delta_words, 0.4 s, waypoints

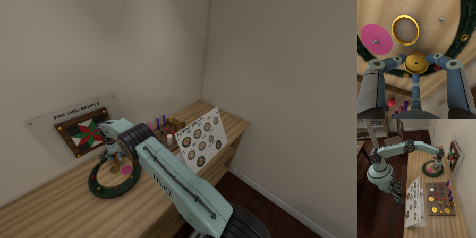R -384 712 542, -1 100 0, -68 -1 73, 48, tips 0 -32 146, 27 15 146, -28 14 146. Base. Camera 782, 0 60 80, 100 0 0

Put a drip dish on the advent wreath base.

R down 3 close 14t500511496i487492495m513493496 B500500500
